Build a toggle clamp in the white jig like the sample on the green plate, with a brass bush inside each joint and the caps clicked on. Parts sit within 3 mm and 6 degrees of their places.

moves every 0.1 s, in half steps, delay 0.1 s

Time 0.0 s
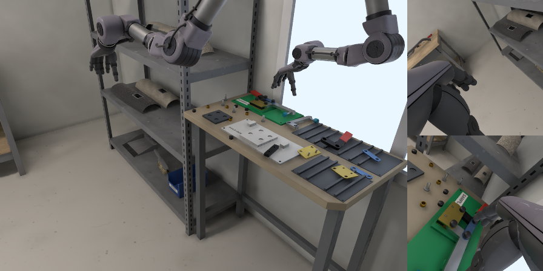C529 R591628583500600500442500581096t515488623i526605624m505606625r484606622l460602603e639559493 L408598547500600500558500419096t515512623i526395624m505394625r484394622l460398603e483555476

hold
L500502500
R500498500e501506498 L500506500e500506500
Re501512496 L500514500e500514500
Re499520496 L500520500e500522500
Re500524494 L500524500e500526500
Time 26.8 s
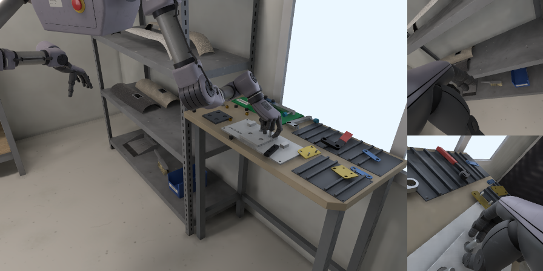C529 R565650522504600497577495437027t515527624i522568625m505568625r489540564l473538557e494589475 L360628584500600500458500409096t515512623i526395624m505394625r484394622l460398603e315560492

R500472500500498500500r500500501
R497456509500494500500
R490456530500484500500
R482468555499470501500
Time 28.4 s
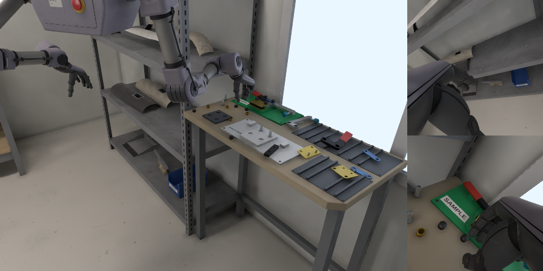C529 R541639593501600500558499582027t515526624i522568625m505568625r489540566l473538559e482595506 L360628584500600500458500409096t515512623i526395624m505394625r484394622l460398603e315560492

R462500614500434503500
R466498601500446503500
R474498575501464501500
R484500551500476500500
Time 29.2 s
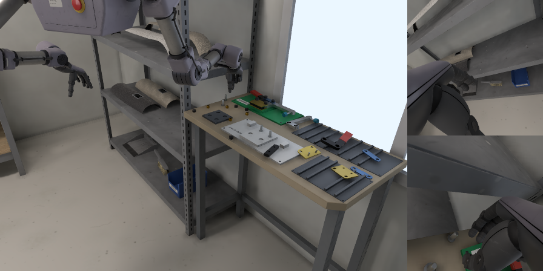C529 R533639617500600500516500599027t515526624i522568625m505568625r489540566l473538559e484589528 L360628584500600500458500409096t515512623i526395624m505394625r484394622l460398603e315560492

hold
R484500473t500499500m500501500
R467500445
R461504437
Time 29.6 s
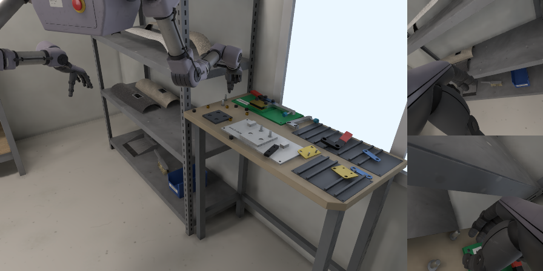C529 R530639612500600500517500599028t515526624i522568625m505568625r489540566l473538559e481592521 L360628584500600500458500409096t515512623i526395624m505394625r484394622l460398603e315560492

R471502452
R486500475
hold
hold
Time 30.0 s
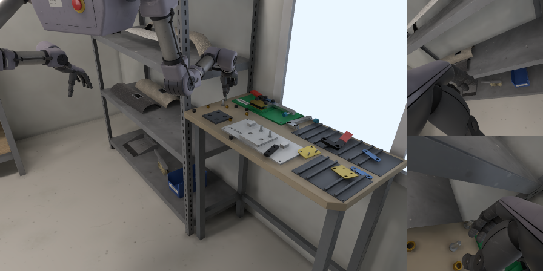C529 R526640605500600500517500599028t515525624i522568625m505569625r489540566l473538559e478594514 L360628584500600500458500409096t515512623i526395624m505394625r484394622l460398603e315560492

hold
R493512510
R487526519
R488536521
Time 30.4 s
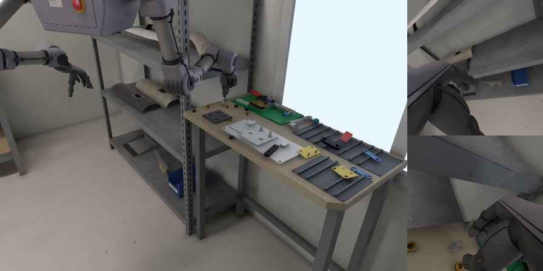C529 R525642607500600500517500599028t515525624i522568625m505569625r489540566l473538559e477594516 L360628584500600500458500409096t515512623i526395624m505394625r484394622l460398603e315560492

R490540516
R494540509
R497534503
R500526500
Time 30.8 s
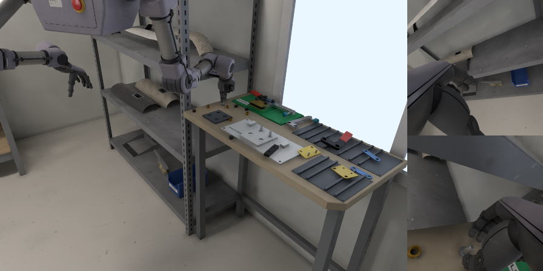C529 R523650609500600500517500599028t515525624i522568625m505569625r489540566l473538559e476594519 L360628584500600500458500409096t515512623i526395624m505394625r484394622l460398603e315560492

R500518500
R500510500
hold
hold
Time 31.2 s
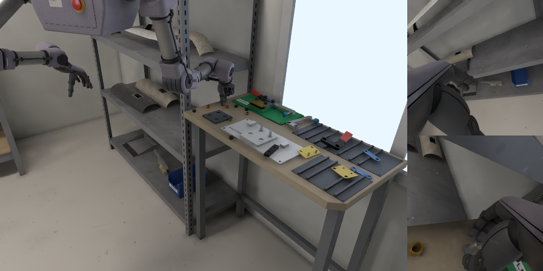C529 R523653609500600500517500599028t515525624i522568625m505569625r489540566l473538559e476594519 L360628584500600500458500409096t515512623i526395624m505394625r484394622l460398603e315560492

hold
Rt500501500i500498500m500499500
Rt500504500i499495500m500496500
Ri499494500m500496500
Rt500504500i499494500m500496500
Rt500504500i499494500m500496500
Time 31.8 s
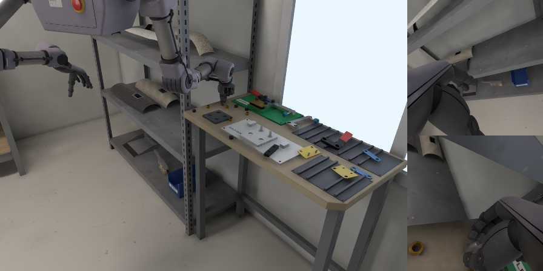C529 R523653609500600500517500599019t515529624i522562626m505564625r489540566l473538559e476594519 L360628584500600500458500409096t515512623i526395624m505394625r484394622l460398603e315560492

Ri499494499m500496500
Rt500503500i499494499m500495500
Rt500504500i500495500m500495500
Rt500504500i500496500m500495500
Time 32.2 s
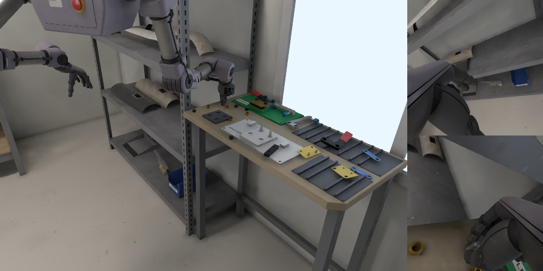C529 R523653609500600500517500599010t515533624i521555625m505559625r489540566l473538559e476594519 L360628584500600500458500409096t515512623i526395624m505394625r484394622l460398603e315560492

Rt500504500i500496500m500495500
Rt500504500m500495500
Rt501503499m500499499
Rt501511496i500495498m500496497r500500498l500500499
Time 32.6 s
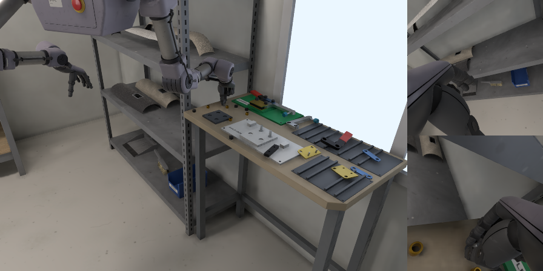C529 R523653609500600500517500599003t515535625i521552626m505555626r489540566l473538559e476594519 L360628584500600500458500409096t515512623i526395624m505394625r484394622l460398603e315560492

Rt502519493i499492496m500492495r500500497l500500497
R500496500t502519492i499491495m500490495r500500497
R501472496500504500500t502518493m500489495r500500497l500500498
R503448489500510500500i500495498m500488494r500500497l500500498
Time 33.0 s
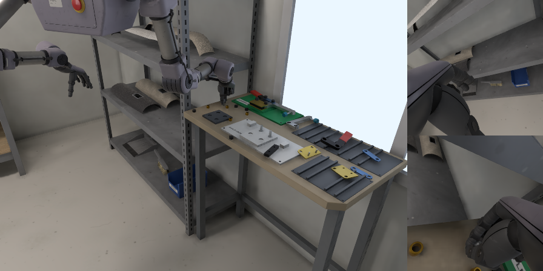C529 R523652609500600500517500599000t515540623i521548623m505556625r489540563l473538557e476594519 L360628584500600500458500409096t515512623i526395624m505394625r484394622l460398603e315560492

R508446472500514500500r500500497l500500498
R514458452499518501500r500501497l500500498
R522480426499526501500
R529492405499532501500m500487493r500501498l500501498
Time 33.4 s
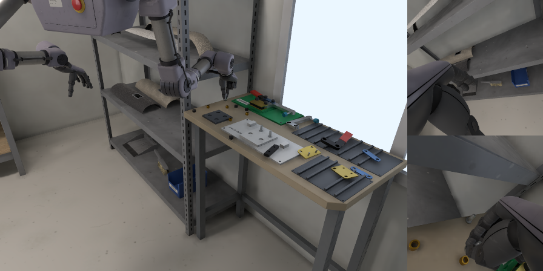C529 R526642602500600500528500596000t515540623i521549624m505556625r488541559l473538554e475595513 L360628584500600500458500409096t515512623i526395624m505394625r484394622l460398603e315560492

R530500389499538501500
R533500384499544499500
R534502385499546499500r500501499l500501498
R534502382499548501500
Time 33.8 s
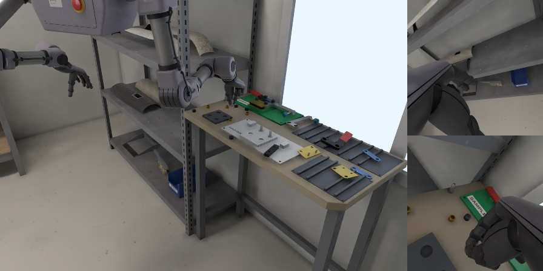C529 R532641578500600500555501583000t515539623i521549624m505556625r488541557l473539552e476596493 L360628584500600500458500409096t515512623i526395624m505394625r484394622l460398603e315560492

R534500382499548501500
R533500384500546500500
R531502385499544499500
R531500391497540500500
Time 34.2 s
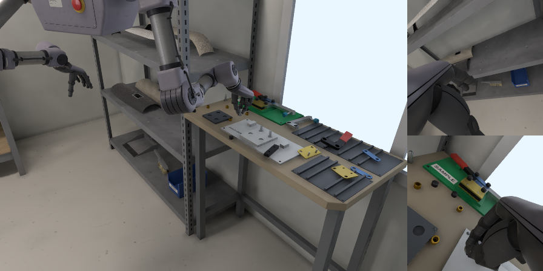C529 R539641553499600500580501560000t515539623i521549624m505556625r488542556l472540551e480591470 L360628584500600500458500409096t515512623i526395624m505394625r484394622l460398603e315560492

R527500406499532501500
R525502421500524500500
R518506436500518500500
R514512452499514501500
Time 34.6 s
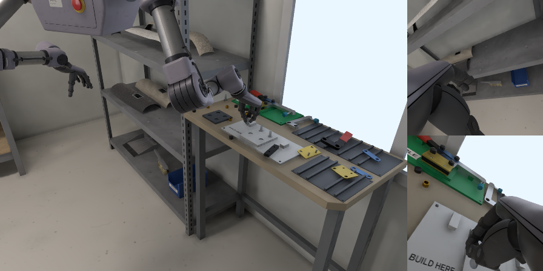C529 R545642534498600500591502541000t515539623i521549624m505556625r488542556l472540551e488580452 L360628584500600500458500409096t515512623i526395624m505394625r484394622l460398603e315560492

R508516472499510501500
R504516484499506499500
R501512493
hold
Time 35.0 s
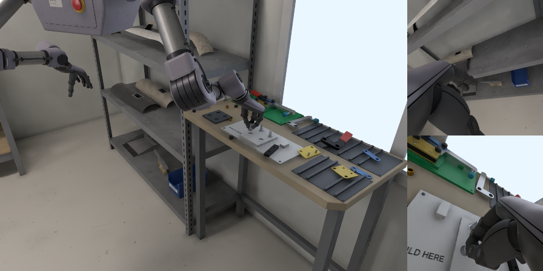C529 R546645528498600499594502535000t515539623i521549624m505556625r488542556l472540551e490577448 L360628584500600500458500409096t515512623i526395624m505394625r484394622l460398603e315560492

R501500501500500500500
hold
Rt501516493m500486492r500501499l500501500
R500504500499500501500
R500508503497500503500
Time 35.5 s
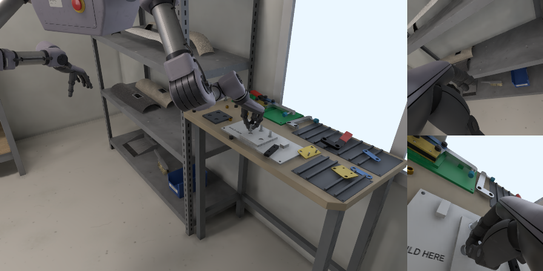C529 R546645528498600499594502535000t515539623i521549624m505556625r488543556l472540551e490577448 L360628584500600500458500409096t515512623i526395624m505394625r484394622l460398603e315560492

R500512503496500501500t501516494i499493497m500487493
R499512501496500501500
R499510501
R501508501
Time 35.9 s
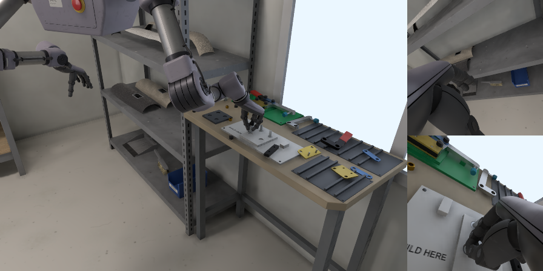C529 R546648529497600496594504535000t515539623i520546623m505556625r488543555l472540551e488579450 L360628584500600500458500409096t515512623i526395624m505394625r484394622l460398603e315560492

R504506501
R504504501
R506502503t501510497i500498500m500489495
R503502500501500496500
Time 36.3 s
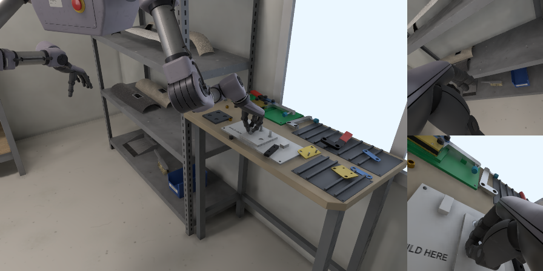C529 R547649529497600496593504535000t514539623i520546623m505556625r488543555l472540551e488580451 L360628584500600500458500409096t515512623i526395624m505394625r484394622l460398603e315560492

R497504497506500489500
R493504496507500484500t500511496i500499499
R491504497505500486500
R493502499504500490500
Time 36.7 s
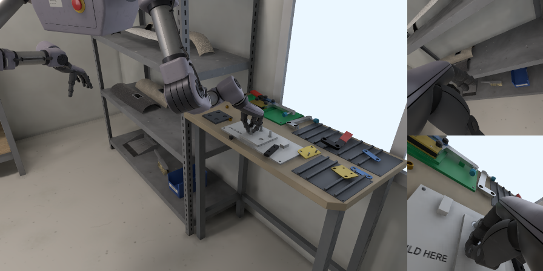C529 R547649529505600500593496535000t515539624i520545623m505555625r488543555l472540551e483581450 L360628584500600500458500409096t515512623i526395624m505394625r484394622l460398603e315560492

hold
hold
Rt500510497m500490495
Rt500505499i500499500m500495498
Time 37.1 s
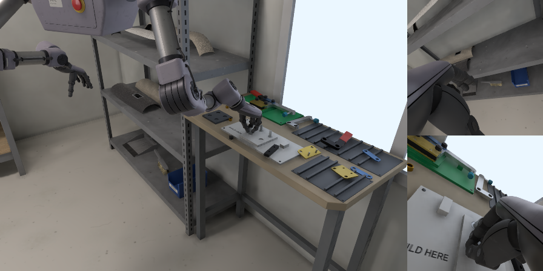C529 R546649529508600501593492535000t515539624i520545623m505555625r488543555l472540551e482581450 L360628584500600500458500409096t515512623i526395624m505394625r484394622l460398603e315560492

Rt501500500i500501500m500499500
Rt501500500m500501500
Rt500499499
Ri500502500m500500499
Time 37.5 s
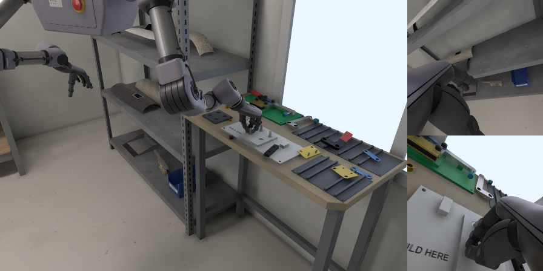C529 R546650529508600501593492535000t515537624i520546623m505558626r488543555l472540551e482581450 L360628584500600500458500409096t515512623i526395624m505394625r484394622l460398603e315560492

Rt500499500i500502500m500500499
Rt500496500i501508501m500504499r500499501l500500501
Rt501492500i501515501m500508499r500498505l500499504
Rt500491500i502520501m500510499r500497506l501497505
